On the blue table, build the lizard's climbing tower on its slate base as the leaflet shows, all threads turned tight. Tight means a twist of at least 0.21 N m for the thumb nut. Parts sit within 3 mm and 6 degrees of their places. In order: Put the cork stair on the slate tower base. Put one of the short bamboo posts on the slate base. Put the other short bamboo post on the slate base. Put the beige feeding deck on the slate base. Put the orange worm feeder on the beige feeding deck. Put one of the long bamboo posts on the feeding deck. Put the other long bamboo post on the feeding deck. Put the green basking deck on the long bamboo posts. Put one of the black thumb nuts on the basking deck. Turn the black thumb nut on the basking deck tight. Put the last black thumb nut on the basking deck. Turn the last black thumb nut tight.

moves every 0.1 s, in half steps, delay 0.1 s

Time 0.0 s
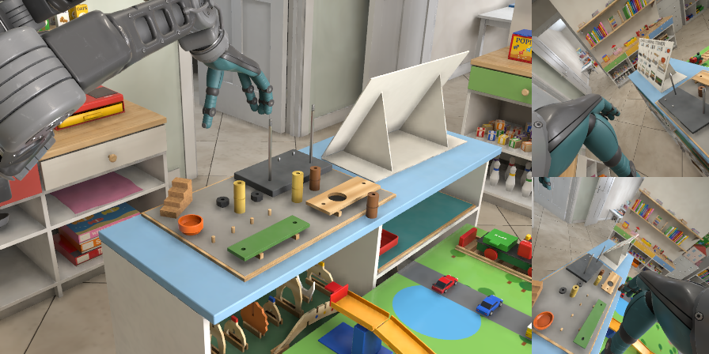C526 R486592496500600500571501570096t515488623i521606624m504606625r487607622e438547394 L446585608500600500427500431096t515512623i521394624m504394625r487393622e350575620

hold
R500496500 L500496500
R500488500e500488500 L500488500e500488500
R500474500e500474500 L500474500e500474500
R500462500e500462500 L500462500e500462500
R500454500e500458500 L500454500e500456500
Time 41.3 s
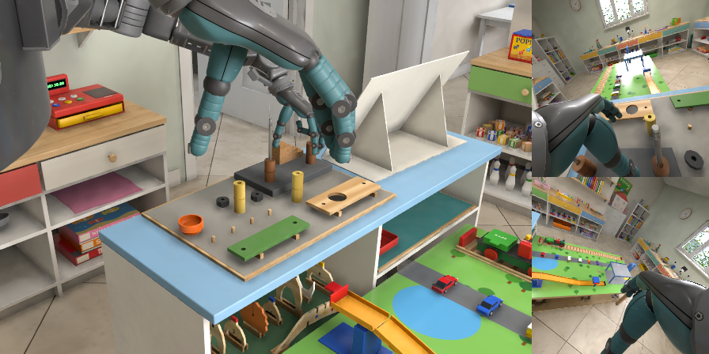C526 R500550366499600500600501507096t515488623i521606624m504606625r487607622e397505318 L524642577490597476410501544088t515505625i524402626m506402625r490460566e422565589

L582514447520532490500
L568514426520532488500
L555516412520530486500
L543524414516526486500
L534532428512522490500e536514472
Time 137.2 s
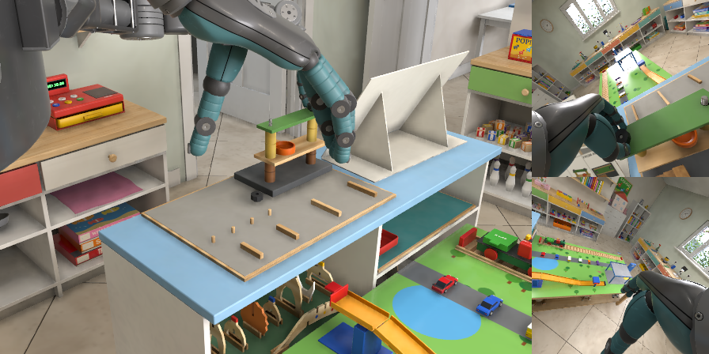C526 R500550366499600500600501507096t515488623i521606624m504606625r487607622e397506318 L532622599500600500421500562023t515472625i524434625m506434625r490457556e432567585

L502500498500490500500t500503500i500496500m500497500
L500502500500484500500t500504500i500495500m500495500
L500502502500458500500m500497500
L500500502500432500500t501502500
L498498500500422500500m500499500r500502504
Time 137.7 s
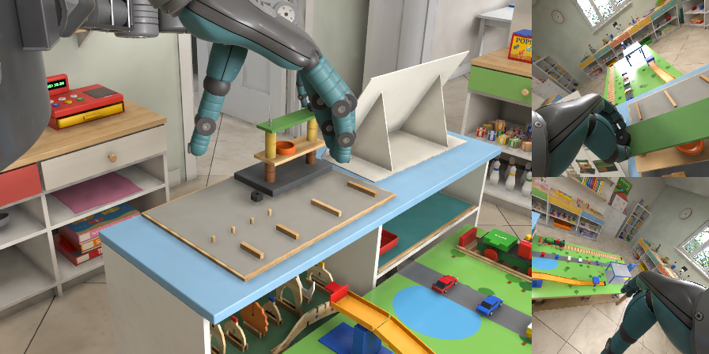C526 R500550366499600500600501507096t515488623i521606624m504606625r487607622e397506318 L532622599500600500415500552031t514476625i524430625m506431625r490457556e428566587

L500498498500424498500r500503506
L502500498500426498500r500502508
L500500498500428498500
L500500498500426498500r500500504
L500500500500424500500e510524492
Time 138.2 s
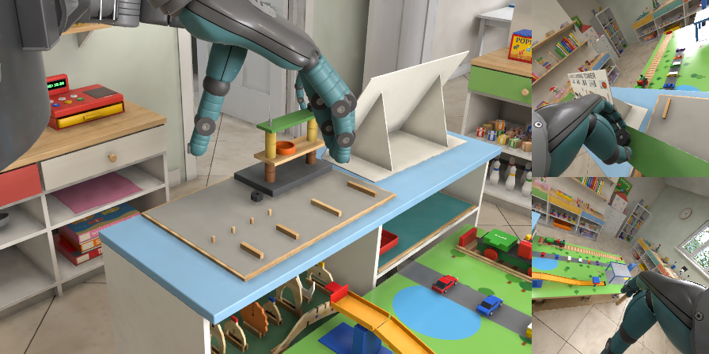C526 R500550366499600500600501507096t515488623i521606624m504606625r487607622e397506318 L532622599500600500402500481034t515478625i524429625m506429625r490460563e419561590

L502500500500414500500r500500502
L500502500500402500500
L502498500502396498500
L502498502502398500500
L500500500502432500500
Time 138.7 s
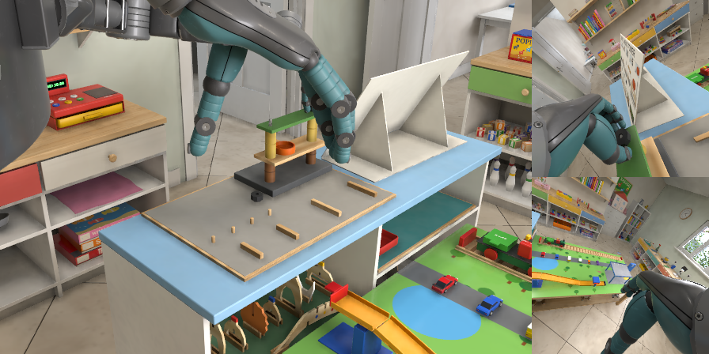C526 R500550366499600500600501507096t515488623i521606624m504606625r487607622e397505318 L532622599500600500446500416034t515478625i524429625m506429625r490460566e427569586

L500500498500472502500
L498500502500494502500
L500500500
hold
hold
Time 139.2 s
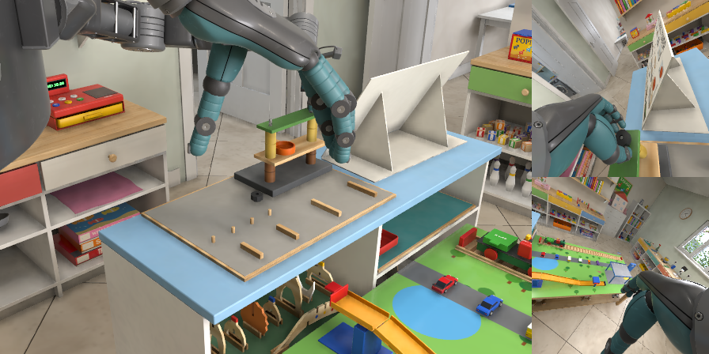C526 R500550366499600500600501507096t515488623i521606624m504606625r487607622e397505318 L532622599500600500474500404034t515478625i524429625m506429625r490460566e434573582

hold
L500502500
hold
L498502502
hold
hold
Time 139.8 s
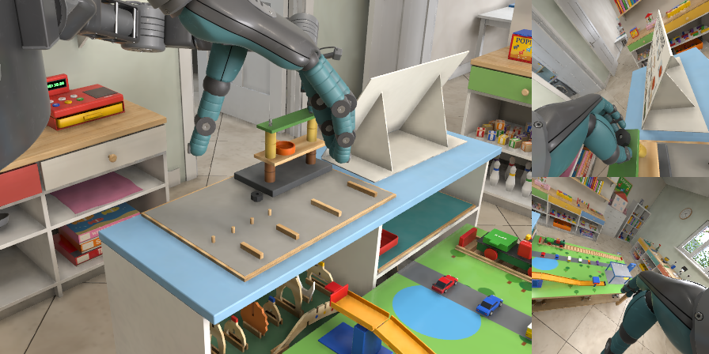C526 R500550366499600500600501507096t515488623i521606624m504606625r487607622e397505318 L532623599500600500473500404034t515478625i524429625m506429625r490460566e434573582

hold
L502498498500504500500t500493500i500505500m500504501
L502498498500508500500
L500498500500510500500i500505500m500504500
L500500500500516500500t500496499i500501500
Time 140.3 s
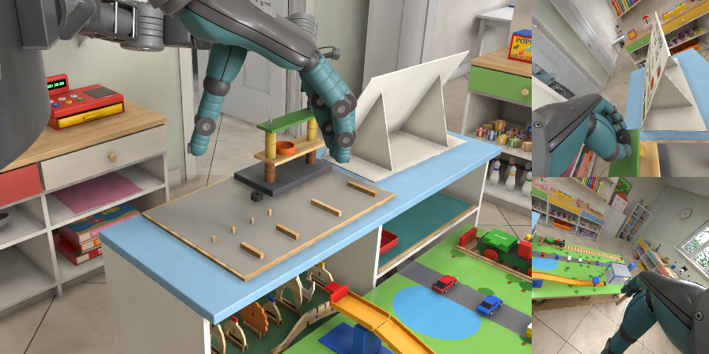C526 R500550366499600500600501507096t515488623i521606624m504606625r487607622e397505318 L532622599500600500470500405025t515473625i524433625m506432626r490460566e433573582

L500500500500548500500t500492497i499503499m500503498r500500498
L500500502498582500500r500500497
L498500502498600502500m500503499
L500498502500602500500t499489497i500504499m500505499r500500497e452454526
L500498502500594498500t499483495i499507498m500507498r500500497
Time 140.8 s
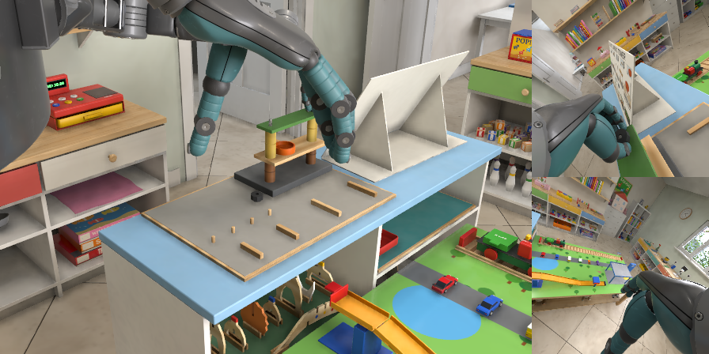C526 R500550366499600500600501507096t515488623i521606624m504606625r487607622e397505318 L532623599499600500421499438022t517471624i523435625m506433625r490460563e423567588

L500498504498582498500t500480494i499508498m500508497
L500498504498576500500t500481494r500499497
L502498504500576500500t499483495
L502498502500576500500t499484495i499506498m500507498r500499497
L502498502498576500500t498485495m500506498r500499497
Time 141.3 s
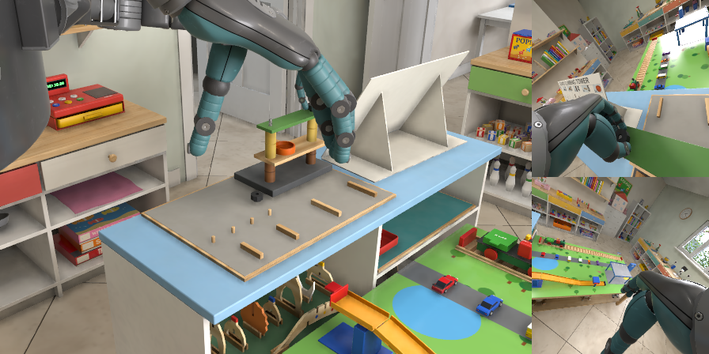C526 R500550366499600500600501507096t515488623i521606624m504606625r487607622e397505318 L532623599499600501400499507021t517471624i523436625m506434624r490459559e420563590

L502498504498582500500t498486496i500505499
L502498502498580500500t498487496m500505498r500499498
L502498500500554500500r500499499
Lt498488497i499505499
L502498500500504500500i499504499m500505499
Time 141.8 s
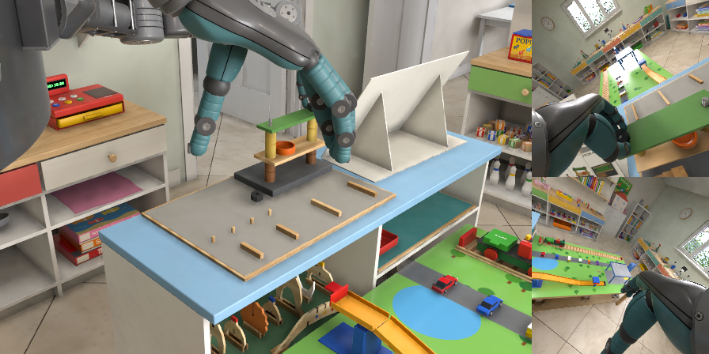C526 R500550366499600500600501507096t515488623i521606624m504606625r487607622e397505318 L532623599500600500420500560021t517471624i524436625m506434625r490457556e432569584

hold
Lt498491498i499503499m500504499
L504498500500496500500t499497499i500501499m500501499
L504500500500492500500t500501500i500499500m500499500
L502500500500490500500t500503500i500497500m500496500
L502498500500486500500t500504500i500495501m500495500
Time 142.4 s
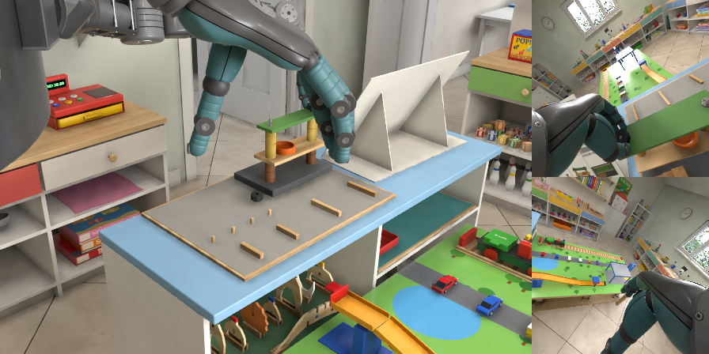C526 R500550366499600500600501507096t515488623i521606624m504606625r487607622e397505318 L532623599500600500420500559024t516473624i524435625m507433625r490457556e432569584

L502500500500462500500i500496500m500497500e464480518
L500500500500434498500
L498500500500422498500
L500500498500424498500t499501500i500499500r500501504
L502498498500426498500i500499500r500501505
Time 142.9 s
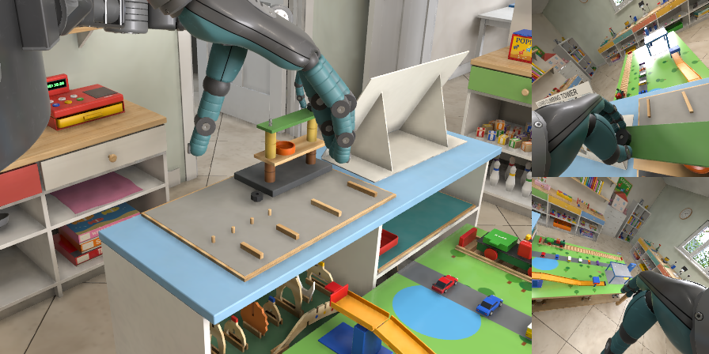C526 R500550366499600500600501508096t515488623i521606624m504606625r487607622e397506318 L532622599499600500402499522032t516476624i524430625m507429625r490457556e422564589

L500498500500426498500m500499500r500501505
L500500500500426500500i500499500r500501505
L500502498500422500500r500501505
L502500498500412498500r500501504
L502498500500404498500
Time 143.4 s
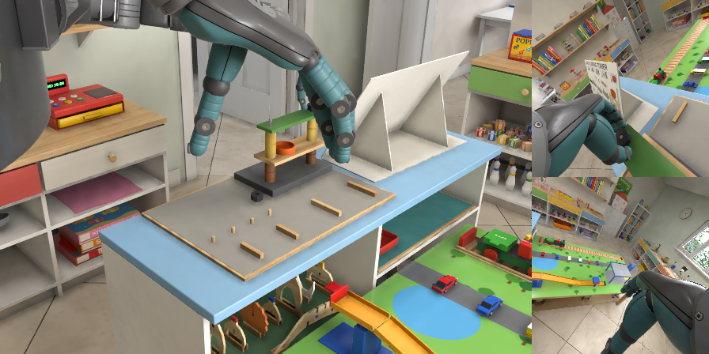C526 R500550366499600500600501507096t515488623i521606624m504606625r487607622e397506318 L532623599499600500410499456033t516477624i524429625m507429625r490459563e420562590

L502498500500400500500
L502500502500398500500
L500500500502398500500
L500500500502400502500
L500500498500400502500r500500501
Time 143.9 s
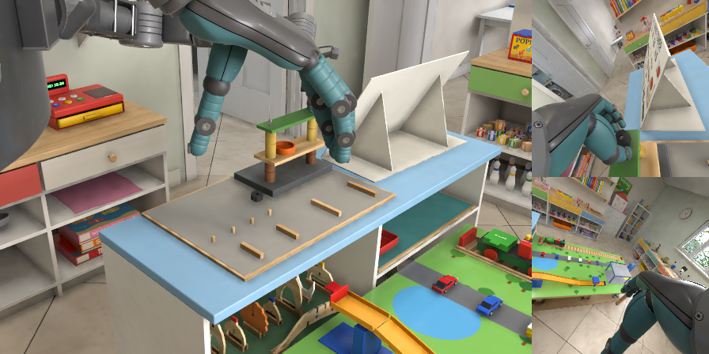C526 R500550366499600500600501507096t515488623i521606624m504606625r487607622e397505318 L533622599501600500478500402034t516477624i524429625m507429625r490459565e435572582

L500502498500410502500
L498502496500446502500
hold
hold
hold
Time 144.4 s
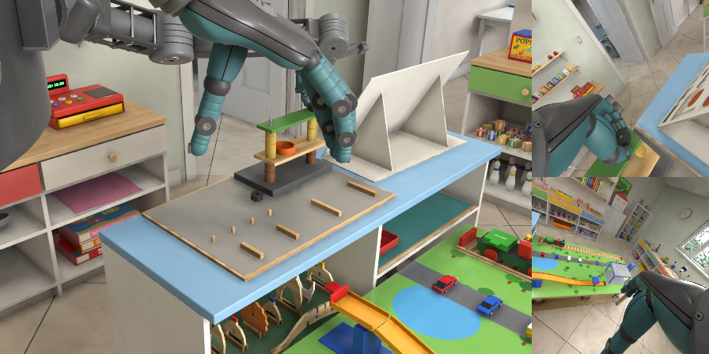C526 R500550366499600500600501507096t515488623i521606624m504606625r487607622e397505318 L533622599500600500536500407034t516477624i524429625m507429625r490459566e450576571

L500500500500504500500t499495500i500507500m500508500
L500500502500508500500i500510500m500510500
L498500502500510500500t500495500i500504500m500504500
L500502500500510500500t500498500i500504500m500499500
L500502500500510500500t501487497i499504499m499505498r500500498
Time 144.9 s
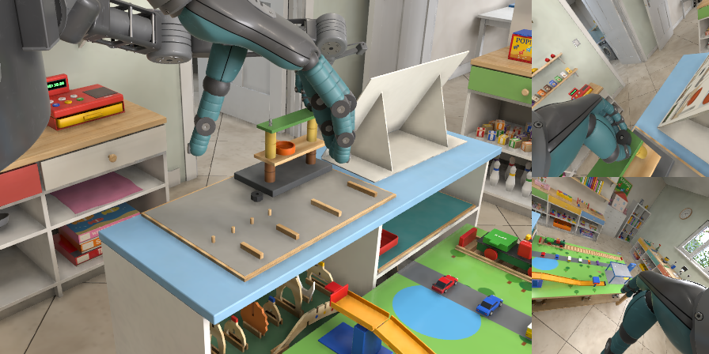C526 R500550366499600500600501507096t515488623i521606624m504606625r487607622e397506318 L532622599500600500532500405024t515474625i524435625m507435626r490459566e449576572

L500500500500516500500t502474491i498511496m499512495r500500497
L500500500500542500500t502473491i498512496m499514495
L500500502500572500500t501478492i498510496m500511495r500500497
L500498502498590502500t501474491i498513496m500514495r500500497e422472554
L500498502498594502500t501471489i498514496m500514494
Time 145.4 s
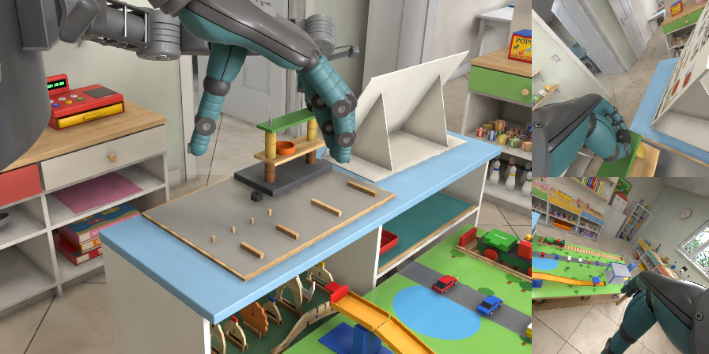C526 R500550366499600500600501507096t515488623i521606624m504606625r487607622e397506318 L532623599500600500501500400021t516471624i524436625m506436625r490459563e441575578

L500498502500594500500t501469487i498515495m499515494r500500497
L498500500500594498500t501470488i498514495
L500500500498594500500t501472489i498512496m499513495r500499497
L500498502498592500500t500474490r500499497
L500500502498586500500t499475491i498512496m500512495
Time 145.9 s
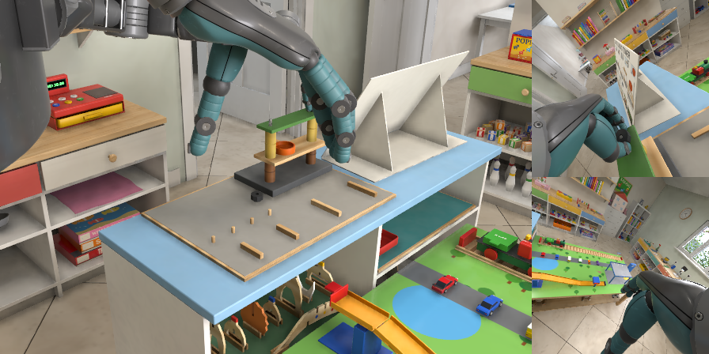C526 R500550366499600500600501508096t515488623i521606624m504606625r487607622e397506318 L532623599499600501426500433020t517471624i524437625m505436625r490459559e423566588

L500500502498582500500t497476491r500499498
L500498502498560498500t496477492i499512496m500511496
L500498500500528498500t496478492i499511496m501510496r500499499
Lt495478492
Lt494479493r500499500
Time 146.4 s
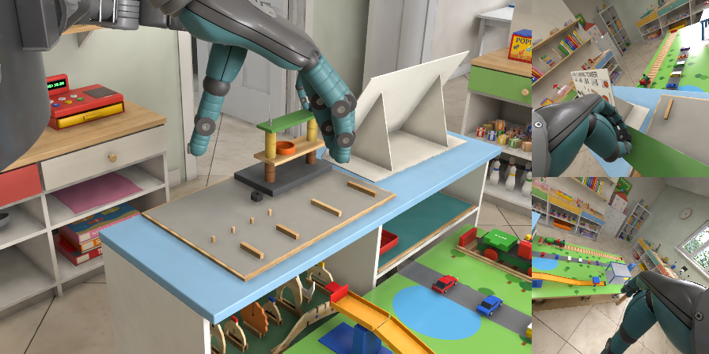C526 R500550366499600500600501507096t515488623i521606624m504606625r487607622e397506318 L532623599500600500401500484020t518471624i524436625m505436625r490458556e419563590

hold
Lt494477492
hold
hold
hold
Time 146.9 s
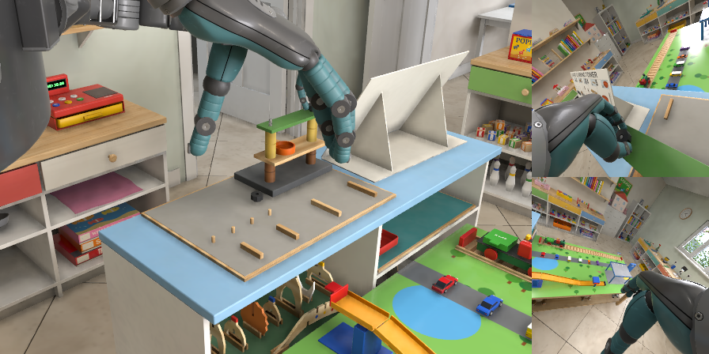C526 R500550366499600500600501507096t515488623i521606624m504606625r487607622e397506318 L532623599500600500401500484020t518471624i524436625m506436625r490457556e419563590

L502498500500524500500t493476492
L500498500498548500500
L500498500498558500500
L500498500500554500500
L502498498500536500500
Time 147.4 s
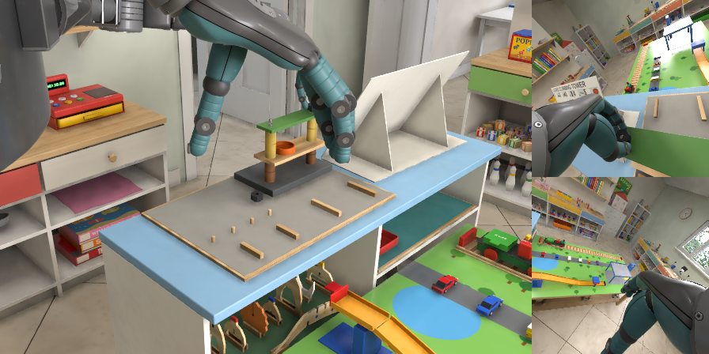C526 R500550366499600500600501507096t515488623i521606624m504606625r487607622e397506318 L532622599500600500401500515020t517471625i524436625m507436625r490457556e420564589

Lt494477491i499511497
hold
hold
L500498500500524500500t492477491i498510497
L500498502500546500500
